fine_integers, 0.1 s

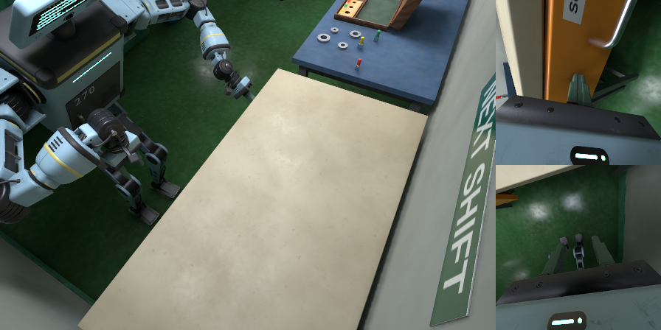R 428 -182 929, 1 0 -100, 0 -100 0, 50. L 536 431 739, 78 0 -62, -62 0 -78, 0. Base. Camera 1056 -452 1730, -32 47 -82, 86 50 -5
42763,-18163,92885,31373,-24,150,4998,53584,43062,73890,-16802,16808,-8096,0,0,0,0

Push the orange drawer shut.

42786,-18167,92861,31376,-26,147,4998,54382,43061,73988,-16778,16789,-8096,29,1,-3,-1
